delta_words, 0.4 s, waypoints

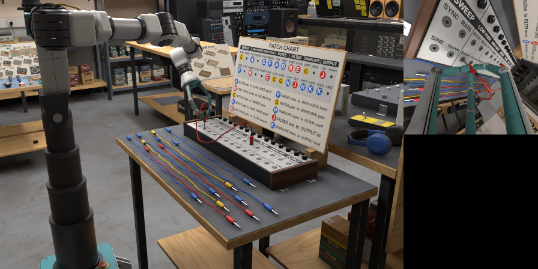R -3 492 1613, 34 79 -52, 45 -62 -65, 10, tips 0 -9 199, 11 6 199, -11 6 199. Base. Camera 607, -1 34 94, 100 2 0

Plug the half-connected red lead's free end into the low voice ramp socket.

R right 1 down 8 close 10t500502499i490497496m512498496 B500500500
